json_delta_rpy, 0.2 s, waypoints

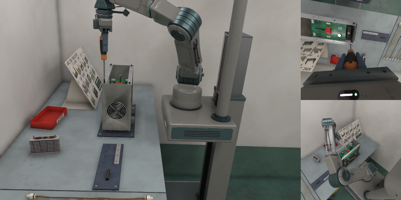R 451 109 403, 0 1 -100, -22 98 0, 31. Base. Camera 320 1250 639, -6 -92 -38, -100 4 6

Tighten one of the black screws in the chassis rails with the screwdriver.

{"arm": {"position": {"x": -0.2, "y": -1.1, "z": 7.9}, "rotation": {"roll": -0.3, "pitch": 0.3, "yaw": 19.4}, "grip": 0.20}, "base": {"forward": 0.1, "left": 0.0, "turn_left": 0.0}}
